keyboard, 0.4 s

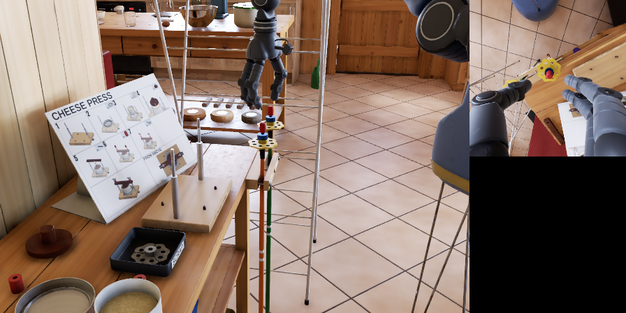R 76 394 1291, 0 100 0, -71 0 -71, 60, tips 0 -42 177, 15 41 178, -15 40 178. Base. Camera 630, -1 40 91, 100 1 0

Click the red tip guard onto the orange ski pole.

> a1 r15
